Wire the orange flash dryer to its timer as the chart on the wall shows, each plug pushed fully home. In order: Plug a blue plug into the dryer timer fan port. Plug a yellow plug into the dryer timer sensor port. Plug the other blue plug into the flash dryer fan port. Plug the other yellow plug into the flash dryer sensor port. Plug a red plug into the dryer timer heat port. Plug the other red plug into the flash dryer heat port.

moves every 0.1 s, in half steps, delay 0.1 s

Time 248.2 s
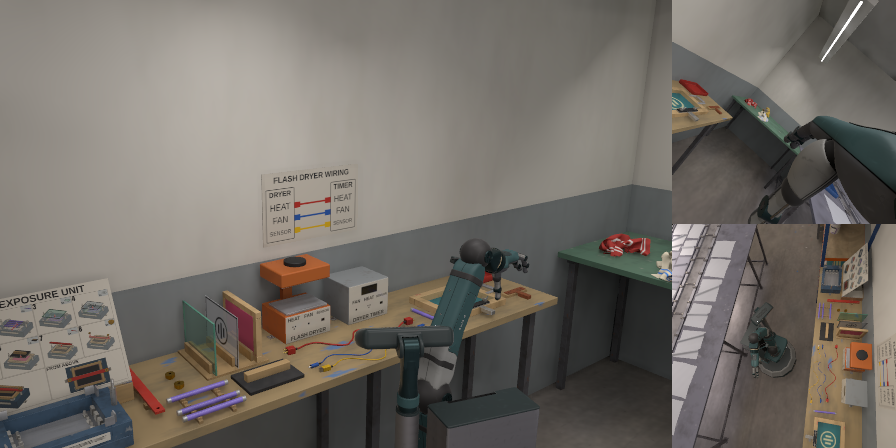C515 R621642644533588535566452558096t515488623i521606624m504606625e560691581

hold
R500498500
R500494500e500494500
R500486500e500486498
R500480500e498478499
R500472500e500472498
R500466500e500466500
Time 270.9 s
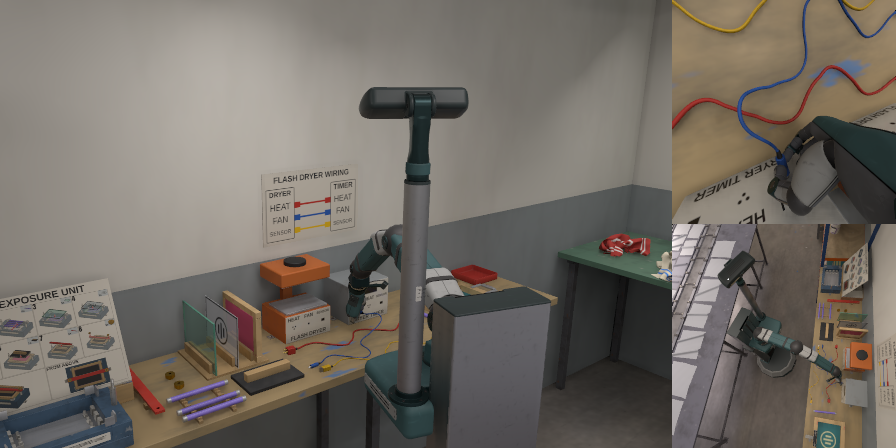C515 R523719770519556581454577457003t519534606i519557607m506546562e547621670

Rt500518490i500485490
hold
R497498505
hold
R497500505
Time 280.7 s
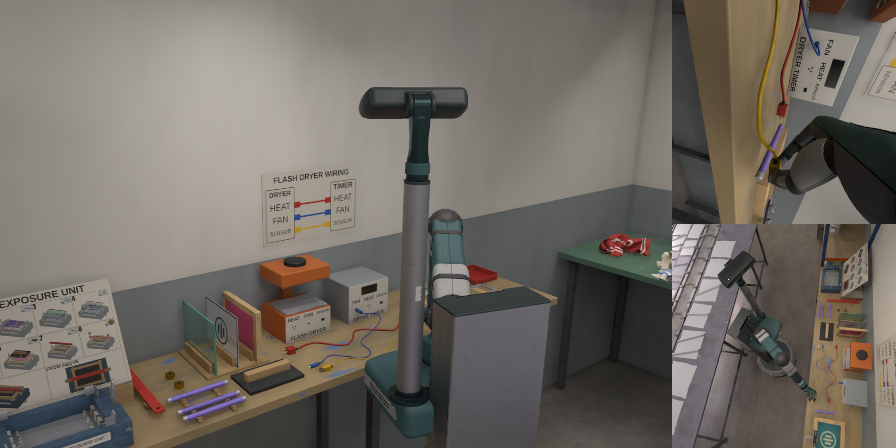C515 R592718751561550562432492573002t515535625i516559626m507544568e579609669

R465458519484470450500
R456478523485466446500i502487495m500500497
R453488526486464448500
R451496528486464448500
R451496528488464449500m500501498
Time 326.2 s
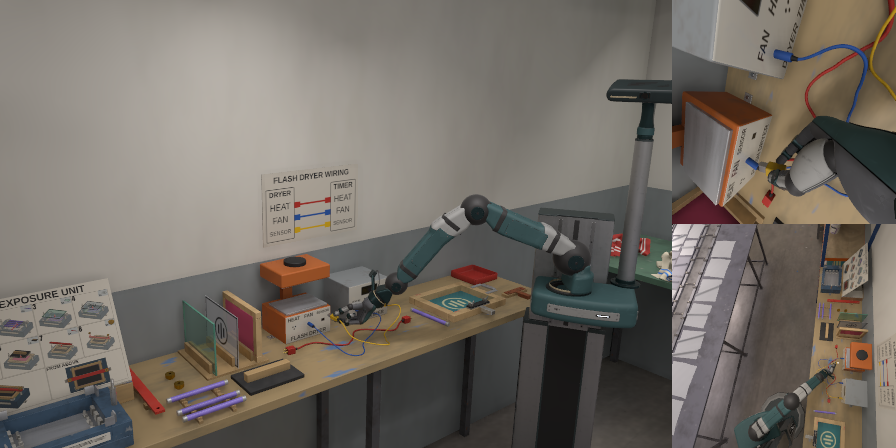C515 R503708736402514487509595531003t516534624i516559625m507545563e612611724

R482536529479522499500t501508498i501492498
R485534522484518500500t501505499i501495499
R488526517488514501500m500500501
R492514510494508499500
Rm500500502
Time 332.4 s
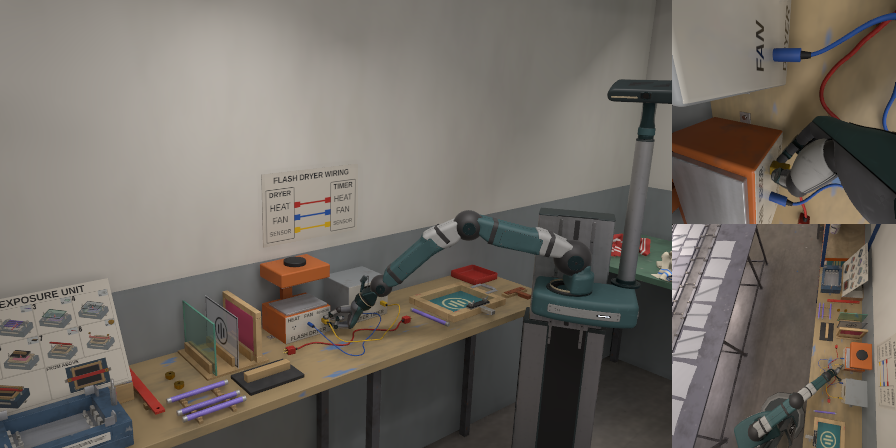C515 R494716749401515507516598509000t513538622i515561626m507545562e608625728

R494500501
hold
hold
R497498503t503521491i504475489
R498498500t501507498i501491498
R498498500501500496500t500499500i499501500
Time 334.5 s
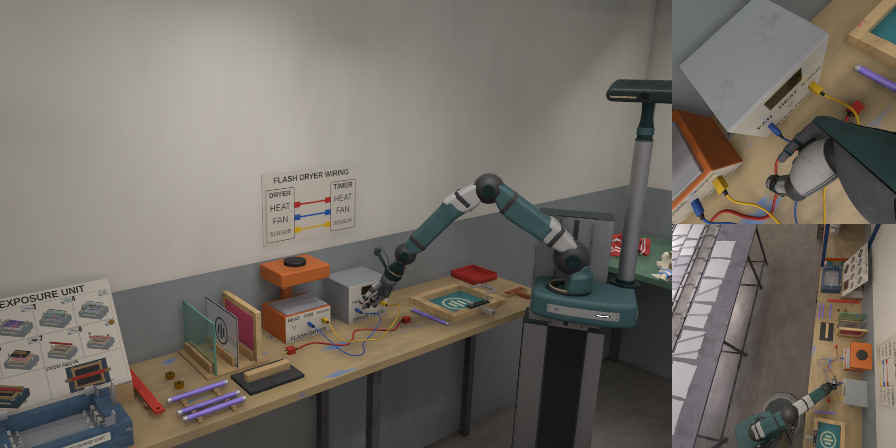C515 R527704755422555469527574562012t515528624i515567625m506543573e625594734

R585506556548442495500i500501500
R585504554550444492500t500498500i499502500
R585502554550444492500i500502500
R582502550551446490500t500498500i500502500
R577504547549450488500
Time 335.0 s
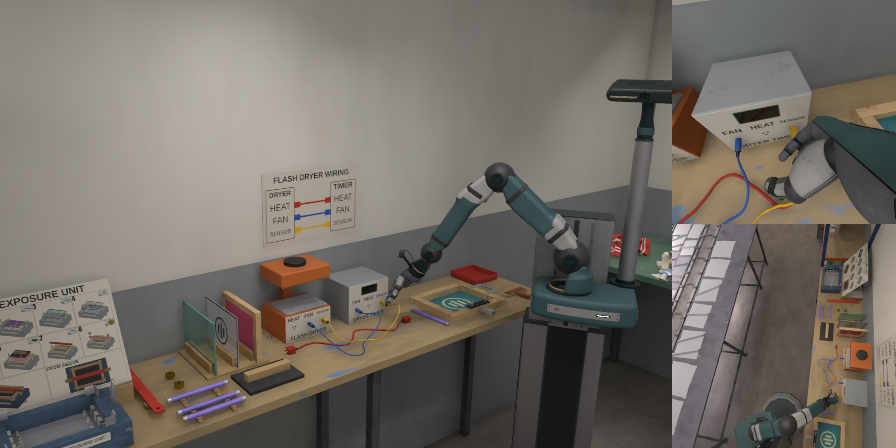C515 R552706770446575461484536592017t515524624i515569625m507543574e634587741

R574506544546454487500t500498500i500502500
R567512540542460486500i500501500
R557520534536466487500
R538538522524476490500
R519552512513488495500
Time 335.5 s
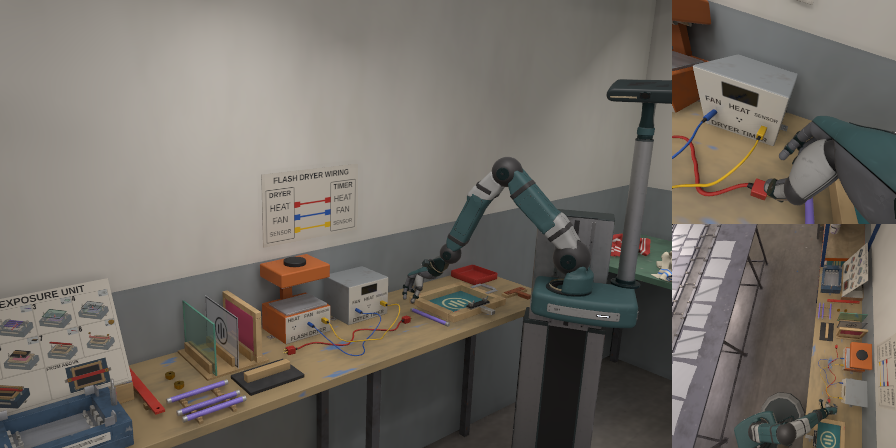C515 R569708780467591476453506588020t515523624i515571625m507543574e641584746

R508554506
R503544503502498500500
R502524501
R502508500500500500500
R500500500
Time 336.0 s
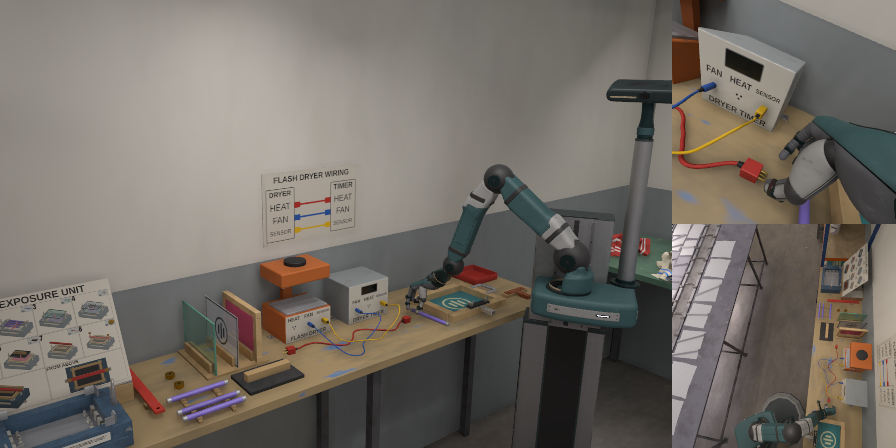C515 R573720783472594482445499584020t515522624i515571625m507543574e636591751

hold
R498502499
R489514490500498500500
R481526480498496500500
R476528477500494500500
R474522477500494500500
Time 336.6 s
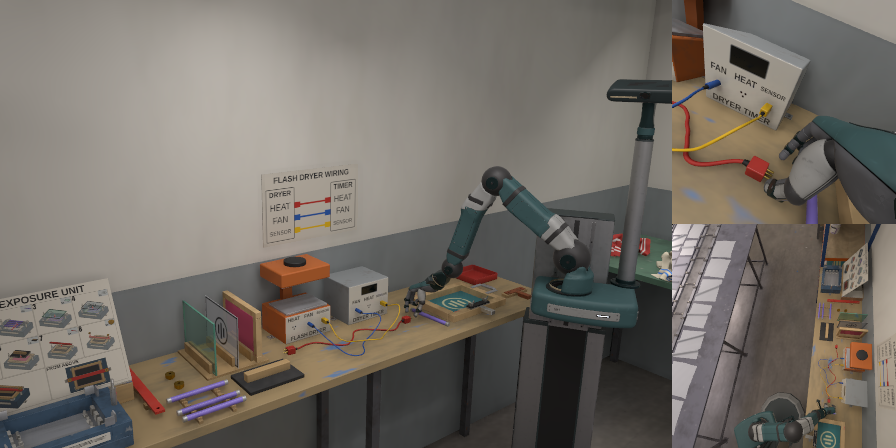C515 R571723781472594481444500583020t515522624i515571625m507543574e633593751

R477512481500494500500t500504499i500496499
R482508486t500502500i500498500
R489504490500498500500t500504500i500496500
Rt501508499i501493499m500500497
Rt500499500i500501500m499500500
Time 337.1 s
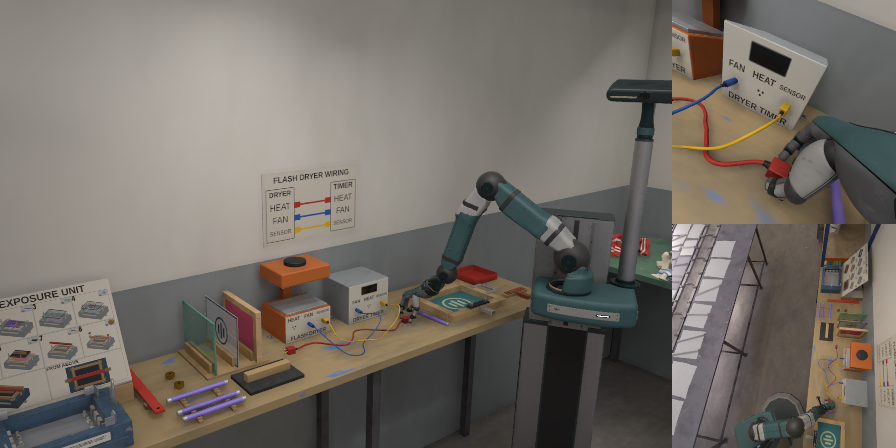C515 R566726777473594480441500581016t515525624i515569625m507543574e629596749

Rt500502500i500497500
Rt500505499i500494499m500500498
Rt501511498i501488497
Rt499497501i499501501m500500501
Rt500501500i500499500
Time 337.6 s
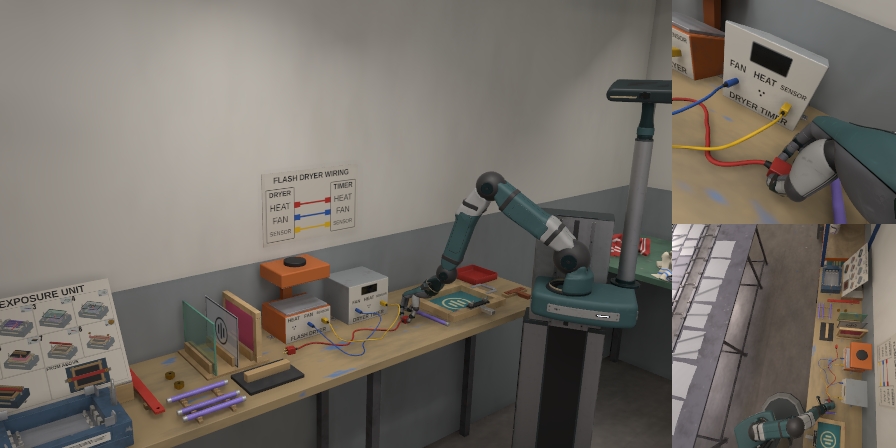C515 R566726776473594480441500581009t516530623i516563625m506543571e629597749

Rt500506498i501494498m500500499
R502498501t501513497i502487496m500500497
R518492508500504500500
R538484512500506500500m500500497
R559476496500506500500m500500497
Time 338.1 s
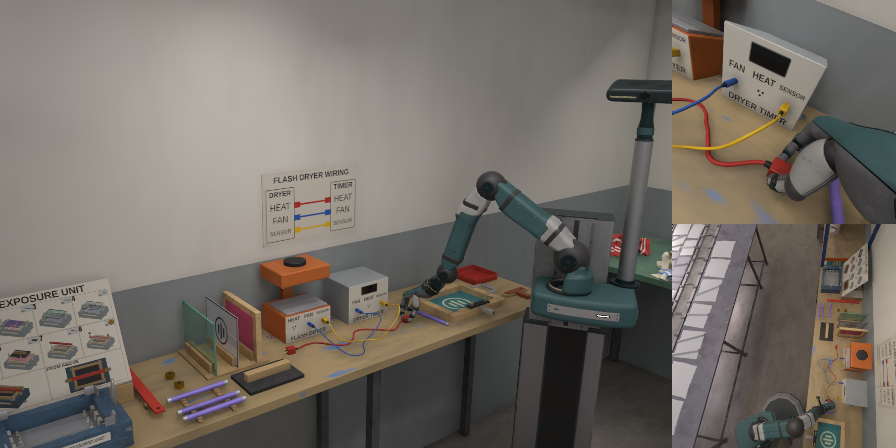C515 R568726777473594480442500581008t515530624i516562625m506543570e630596749

R572474475m500500497
R571476444500498500500m500500497
R562482424500492500500
R552486418498490500500m500500497
R542492426498490500500
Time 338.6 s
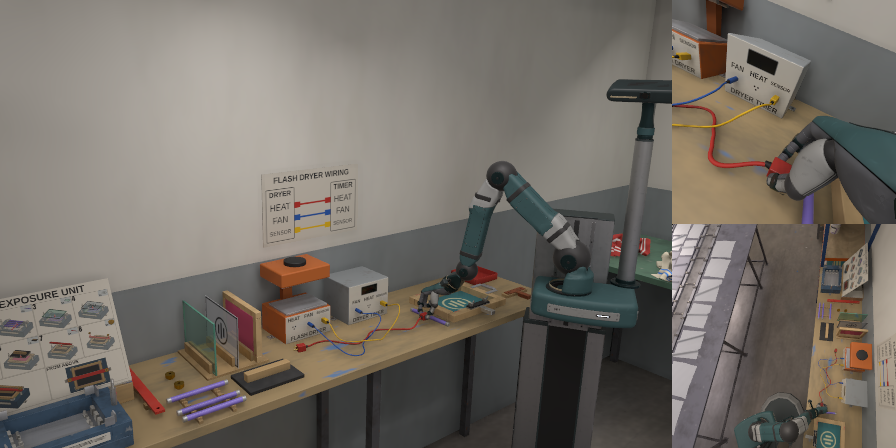C515 R584720768472594481442500581008t515530624i516562625m506543566e637587746

R530510446498492500500
R518530465m500501499
R508536482
R502532491
R499518496
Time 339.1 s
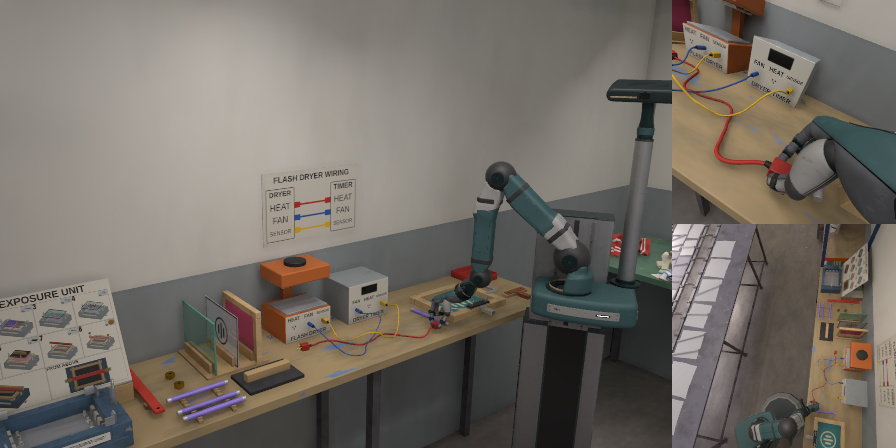C515 R591723756473594478438500578008t515530624i516562625m506544563e634588743

hold
hold
R500500500
Rt501508498i501492498
Rt500503499i500497499
R500498500t500499500i500501500
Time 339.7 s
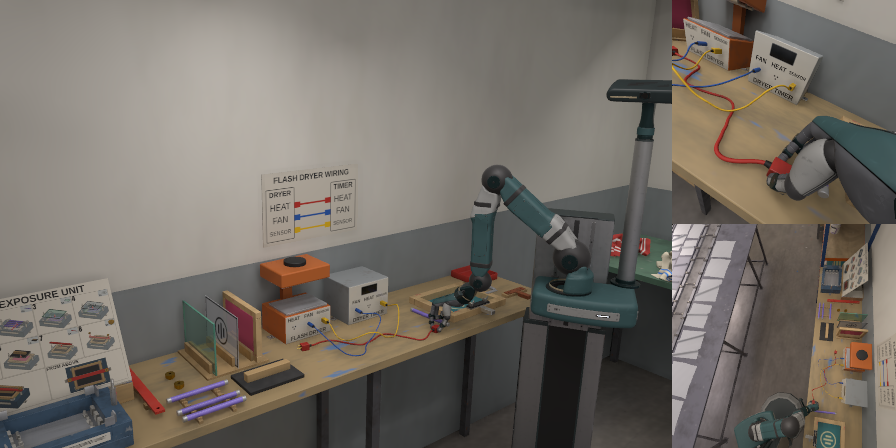C515 R591726756473594478438500578008t515530624i516562625m506544563e632590744

R500496500500500498500t500497500i500503500
R498498500499500496500
R498500500499500494500t500498500
R500496500496500493500
R500478500496498491500t500499500i500501500m500499504
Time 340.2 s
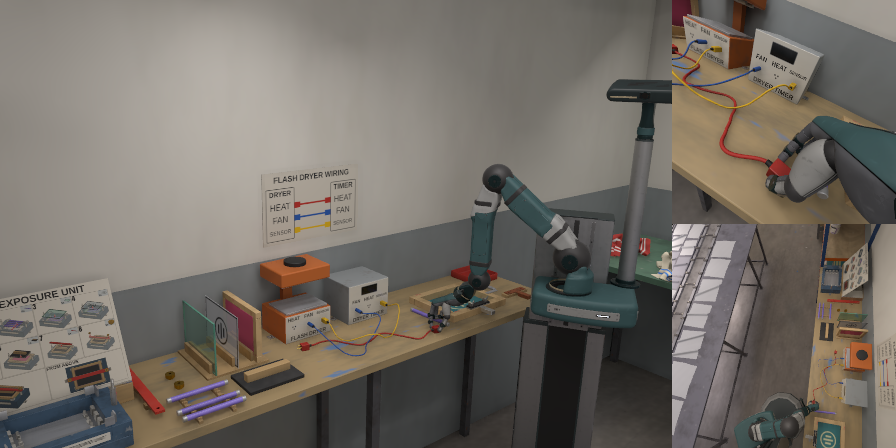C515 R591726756475594477438502578013t515527624i516566625m506544563e633589743

R498460499497494486500t500499500i500502500m500500506
R493456497501482477500t500499500m500500506
R489464496504466466500t500498500i500502500m500500504
R483476498506452455500m500501503
R483484496505442452500m500500502
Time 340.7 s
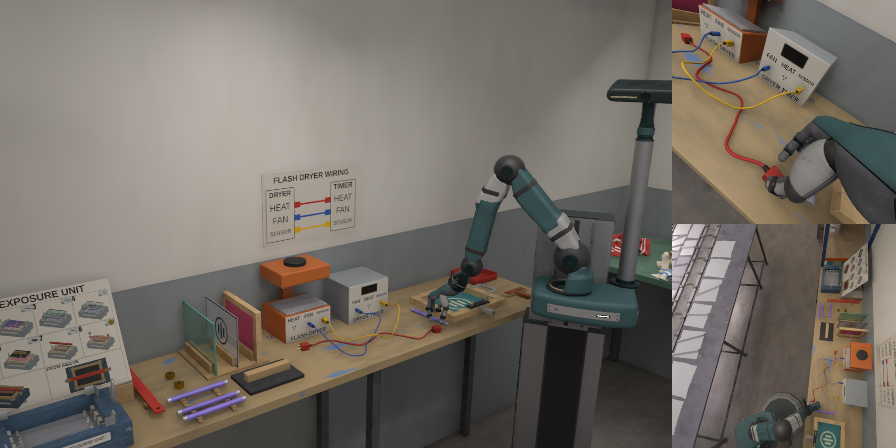C515 R591718755494597475430514570015t515526624i516568625m506544570e641580738

R482488494503438452500m500500502
R484490492500436455500i500501500m500499503
R484492492496434456500m500500502
R485494489492434459500t500499500m500500502
R485494489490434459500
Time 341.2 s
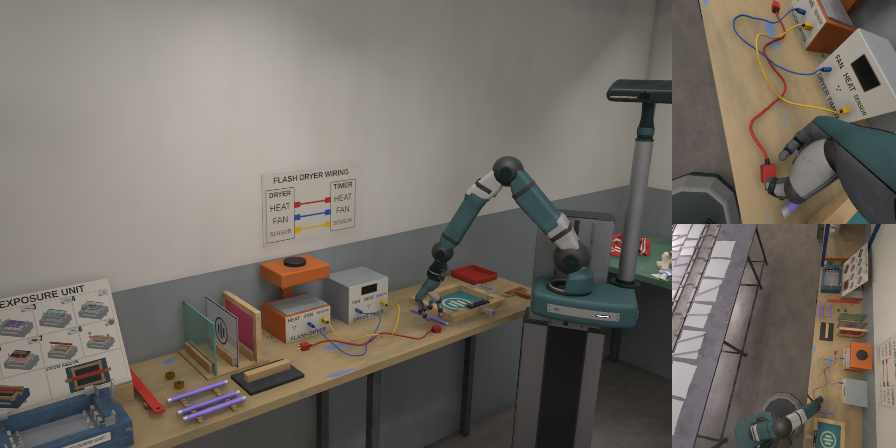C515 R588714755544589489415545526017t515525624i516569625m507543573e638583737

R487494491486434460500t500500501
R489494490483434461500t500505500i500496500m500500499
R490494492479434464500t500499500i499500500m499500500
R490494492475436465500
R492494492471436466500m500500501
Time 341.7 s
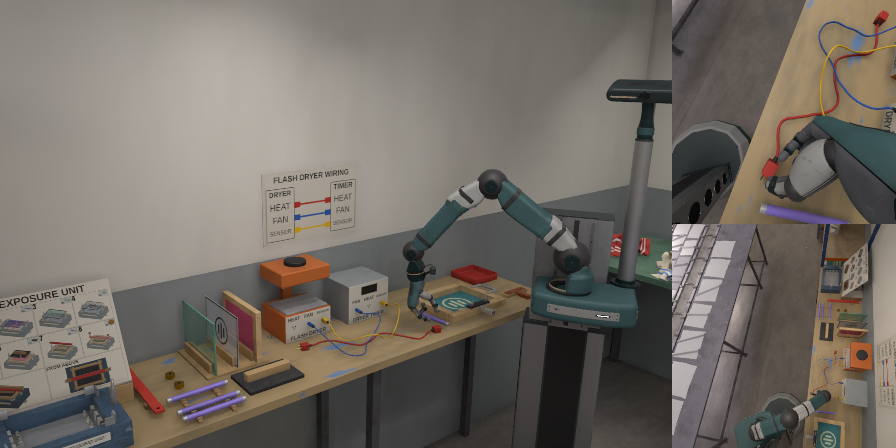C515 R586712753570571511432570477015t515526624i516568625m507544574e626594737

R492494492467438465500
R492494492463440466500i500501500
R494492493459442467500
R494492493456444469500i500501500
R494494493454448470500
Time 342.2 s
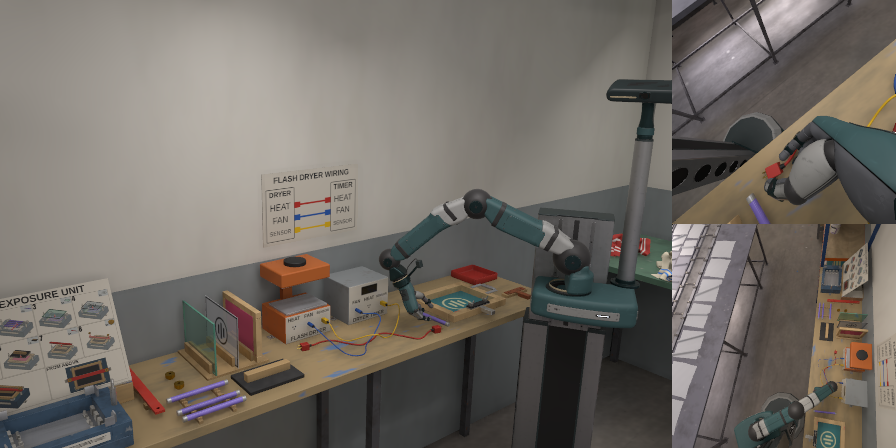C515 R584710752575555537487567427019t515523624i515570625m506543574e615611736

R494496493454454470500
R494502493456462471500
R495510495460468477500t500499500
R497528495469478481500
R497544497478486487500
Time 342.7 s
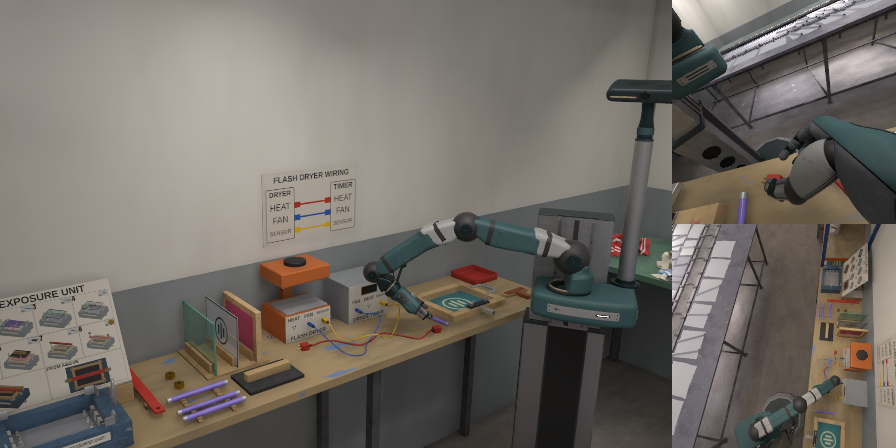C515 R582709751572554544531531410019t515523624i515571625m506543574e608630736

R499550496490494492500
R501544498497498497500
R501528498
hold
hold
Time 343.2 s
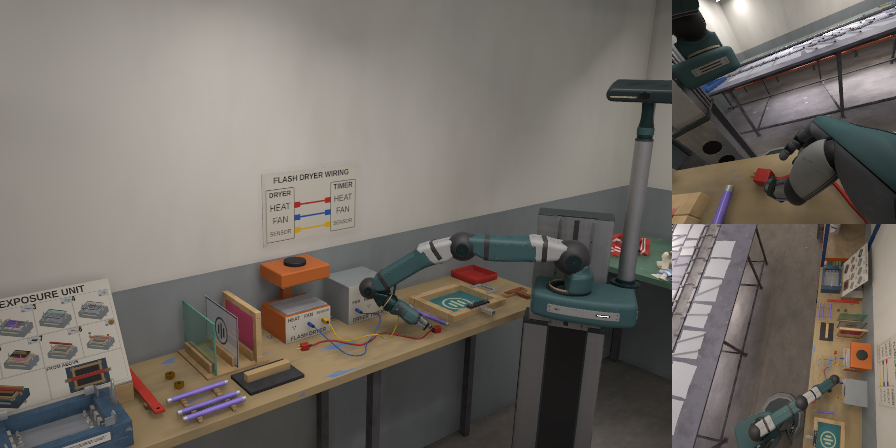C515 R582719751573554543539520410020t515523624i515571625m506543574e606645735

hold
R517508510499504496500
R531518519498506492500
R534526521498506490500
R528528516498506492500
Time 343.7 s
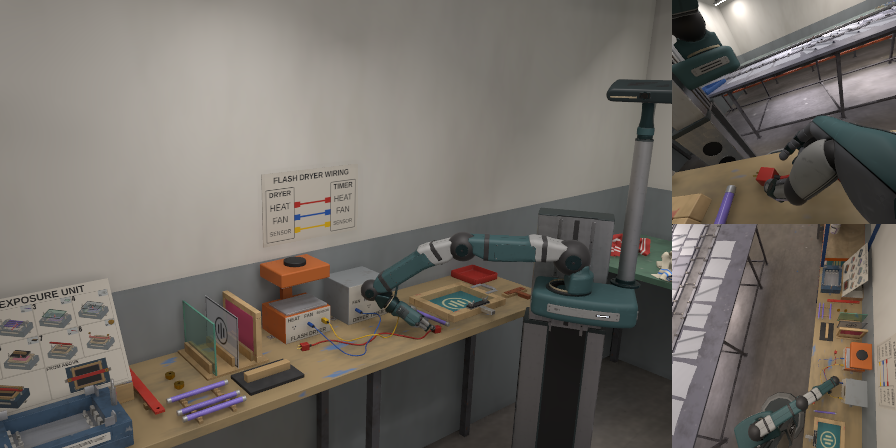C515 R585721752575552541537518409020t515522624i515571625m506543574e607645737

R519524510499504496500t501504500i501497500m500500499
R514520505500502498500t500504500i500496500m499500500
R507512503
R502504501t500503500i500496500
Rt500503500i500496500
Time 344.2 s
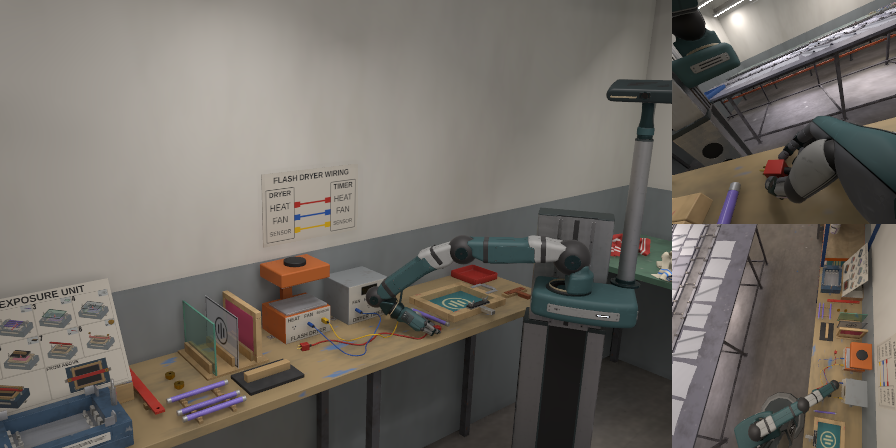C515 R590727755578549538535516408015t515526624i515568625m506543574e607649740

Rt500503500i500496500m501500500
Rt500503500i500496500
Rt500503500i500496500
Rt500502499i500498499
Rt501507498i501493498m500500498
Rt501511497i502489496m500500497
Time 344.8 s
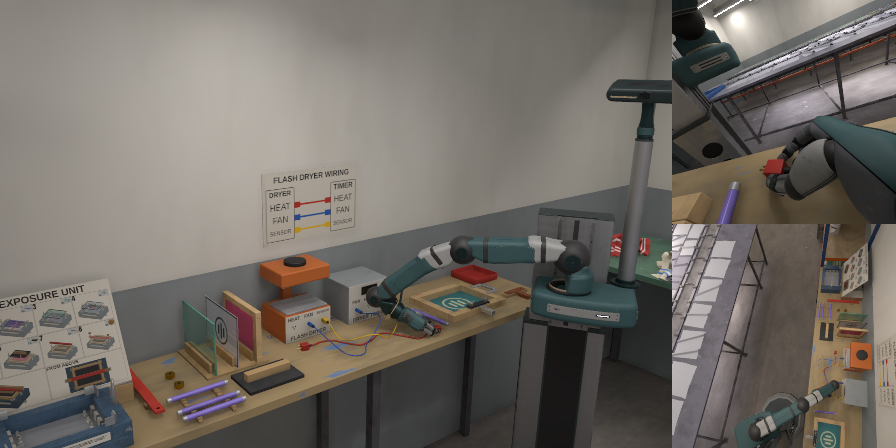C515 R590727755578549538535516408010t515529624i515564626m507543574e607649740

R500496500t501512497i502489496m500500497
R500480500499498506500i502488496m500500497
R500458500497496513500i501489497m500500497
R502430500495494522500m500500497
R500414502495490530500m500500497
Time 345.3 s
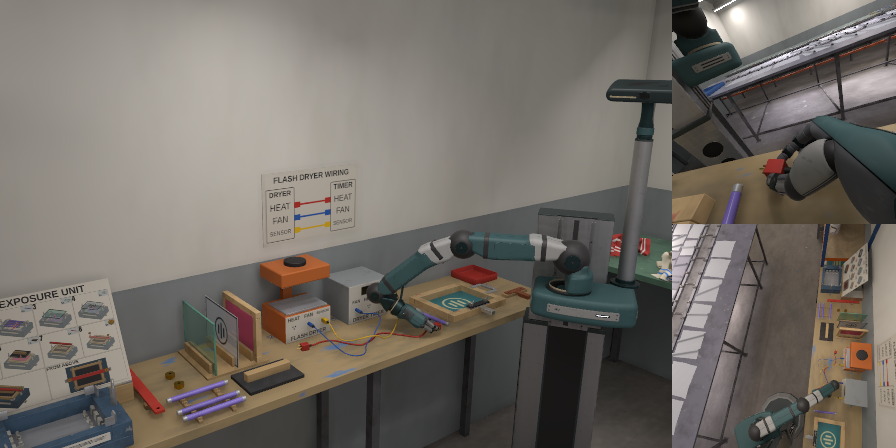C515 R590723755576553539535516408008t516530624i516562625m507544570e608642740

R491412504494486543500
R480422509492480553500m500500497
R468442512493474559500
R461464516496472561500m500500497
R455482517500472560500
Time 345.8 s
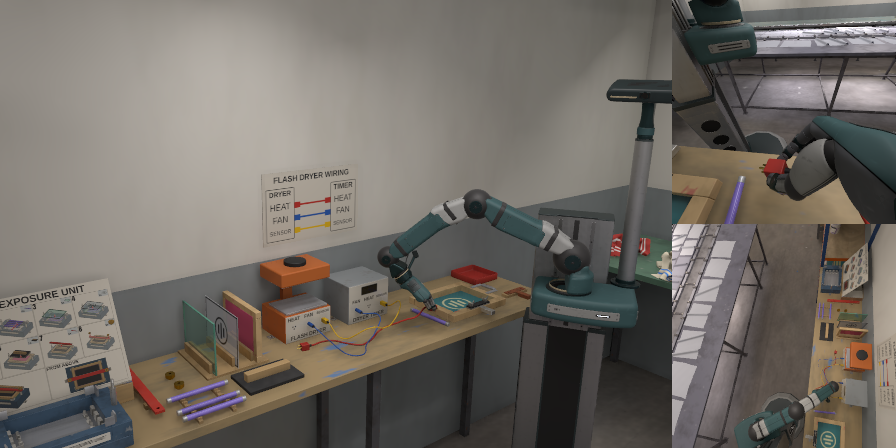C515 R585705756543579544541527413008t516530624i515562625m507544566e617606737

R453490517502470559500
R453494517506468558500m500501499
R451496518510468557500
R451500518513468556500
R451502518515466556500
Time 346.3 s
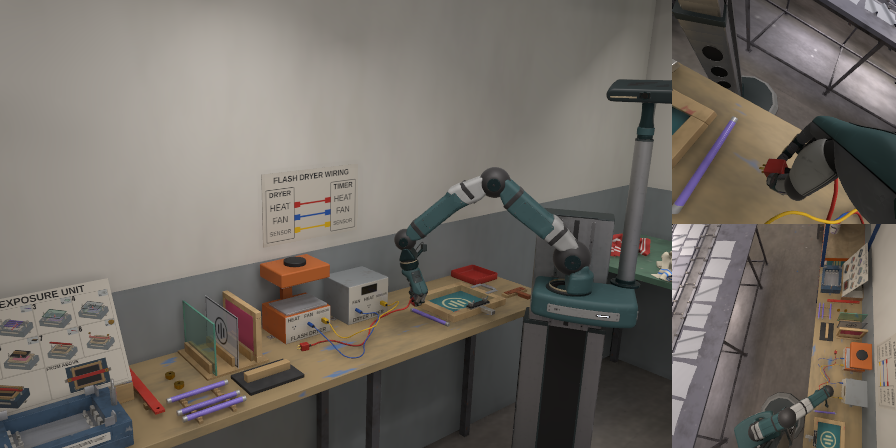C515 R570702761486585551543552426008t516530624i515562625m507544563e629589734

R451502518519466555500
R450502516523468554500
R448506516527468553500
R448508516529470551500
R451516518532472548500
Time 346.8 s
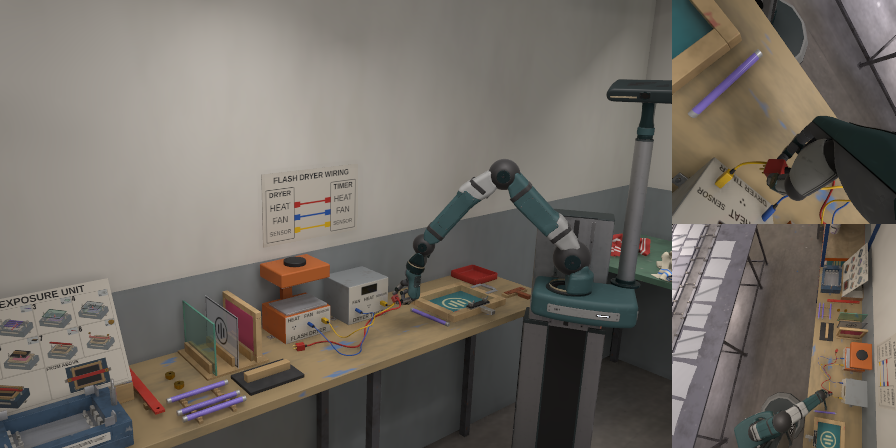C515 R555702766435556552529581449009t515530624i515562625m507545563e635584733

R453524517533474546500
R458538520532478542500
R464550521529484536500
R474558521525488527500
R484558520519492520500
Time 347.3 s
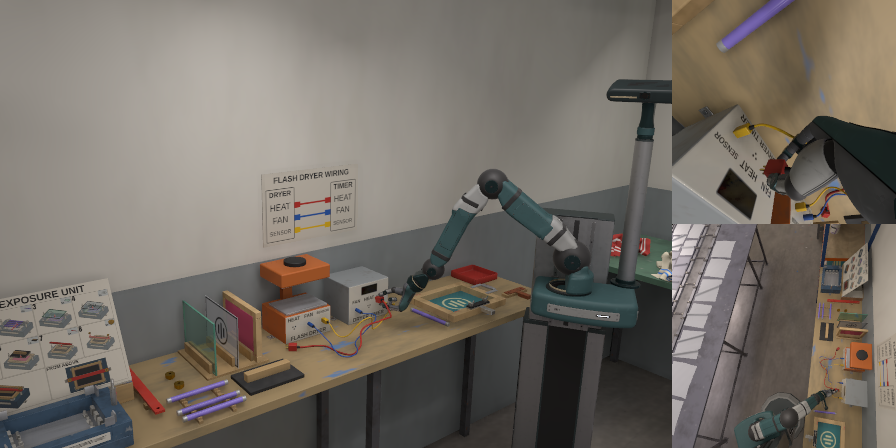C515 R544706770413516546505597476009t515530624i515562625m507545563e626594737

R492550516515496513500
R493540512511496510500
R495522505
hold
R500500500500500500500
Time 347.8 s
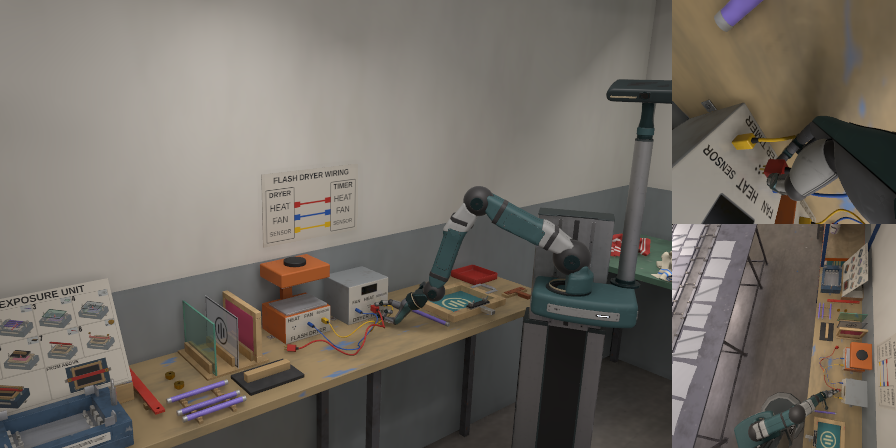C515 R540717774409497542492599491008t515530624i515562625m507545563e618608741

hold
hold
hold
hold
hold
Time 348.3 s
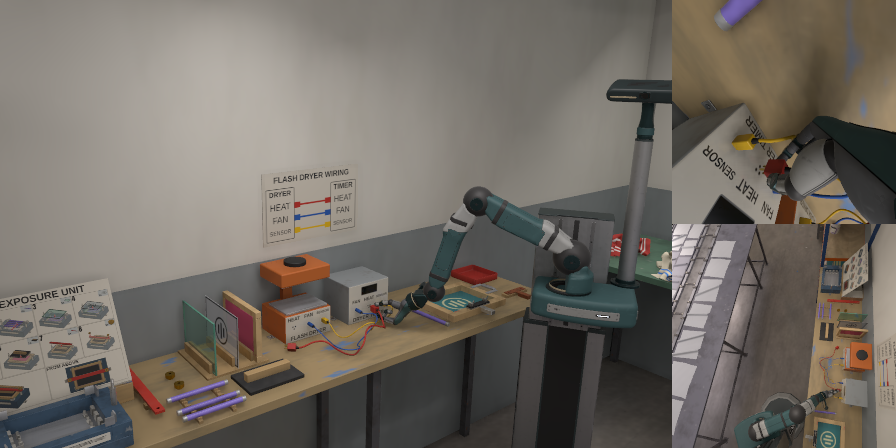C515 R540717775409497542492599491008t515530624i515562625m507545563e618608741

hold
R498500500
R495500503499500496500
R493500504497500495500
R493500506
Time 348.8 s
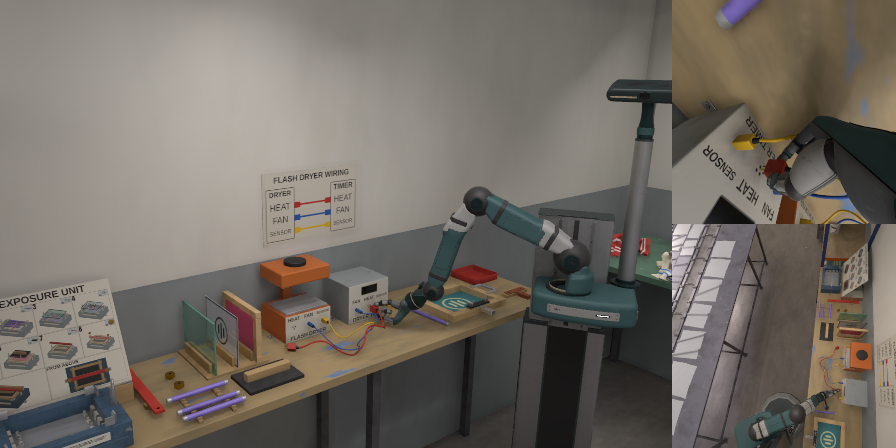C515 R539718775409499542494599490008t515530624i515562625m507545563e618608741

R493500506500500498500
R495500505
R497500505
R497498507500502500500
hold
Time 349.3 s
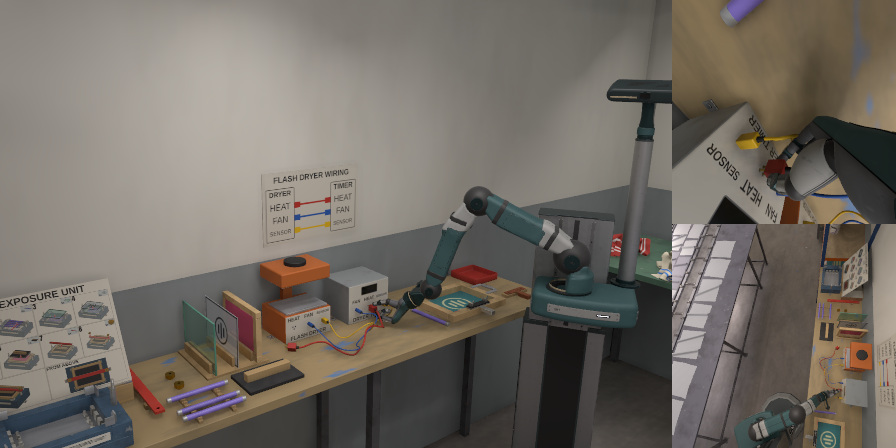C515 R538718776409500542495599490008t515530624i515562625m507545563e618608741

R497500503
R497500503
hold
hold
hold
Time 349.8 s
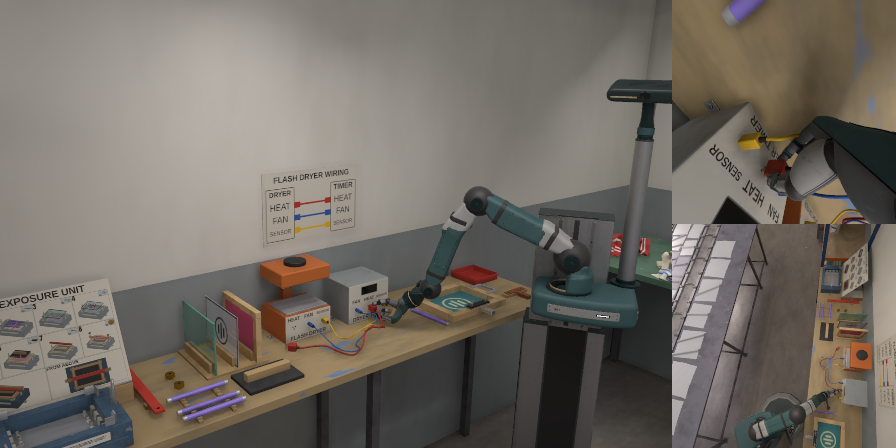C515 R538718777410500543495599490008t515530624i515562625m507545563e618608742

hold
R495498503t502515496i503485495
R493498506t503525491i505475490
R492496508t504531487i506470486
R492496508t504531487i506469486
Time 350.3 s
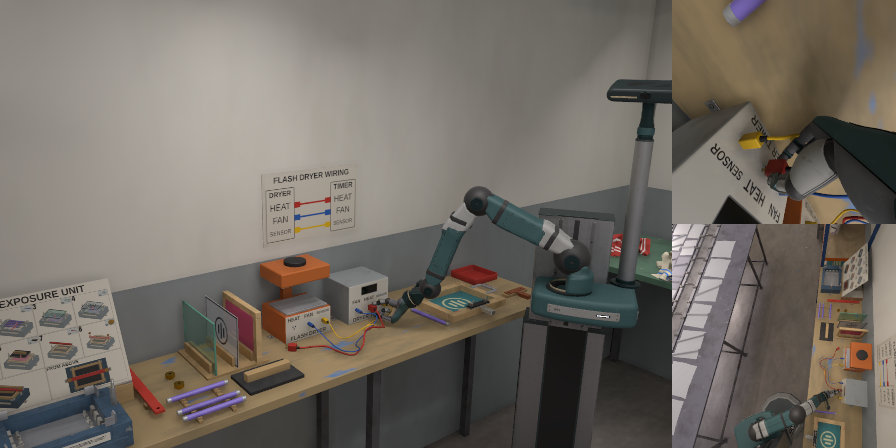C515 R538717777410500543495599490007t515531624i515562625m507545563e618608742

R490496509
R490496509i506469485
R488496511t504531487i506468485
R486494511
R484494512500502502500
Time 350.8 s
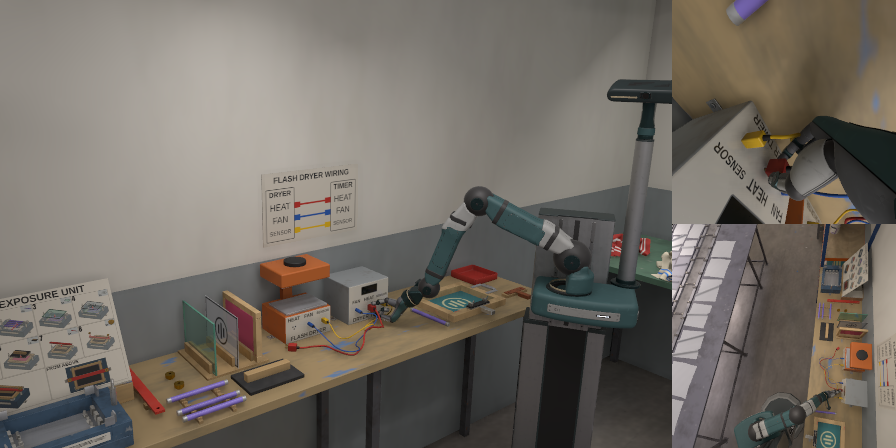C515 R537717778410501543496599490006t514532623i515563625m507545563e618608742

R483494514
hold
hold
R486494510
hold
hold
